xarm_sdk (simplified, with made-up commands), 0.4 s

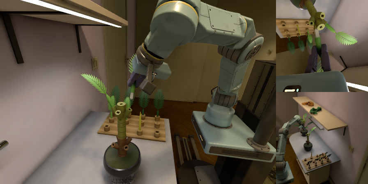R 536 405 1193, 49 -32 -81, 82 49 30, 11. Base. Camera 470 763 1313, 13 -91 -38, -99 -15 3
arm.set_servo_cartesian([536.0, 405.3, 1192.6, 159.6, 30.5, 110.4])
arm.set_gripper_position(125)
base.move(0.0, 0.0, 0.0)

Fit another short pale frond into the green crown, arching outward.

arm.set_servo_cartesian([554.6, 371.6, 1173.6, 159.7, 30.5, 110.4])
arm.set_gripper_position(0)
